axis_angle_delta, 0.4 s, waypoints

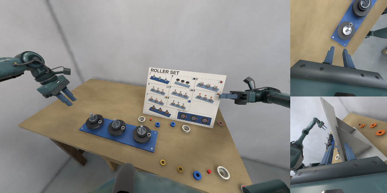R 465 -484 167, 34 93 -15, 78 -37 -50, 36. L 539 297 171, -3 -27 -96, -100 9 0, 28. Base. Camera 115 -14 490, 78 -12 -61, -16 -99 0

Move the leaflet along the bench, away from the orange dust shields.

right position: 0.8 2.1 -0.3; rotation: -0.42 -0.32 -0.85 0.1
left position: 0.0 0.0 0.0
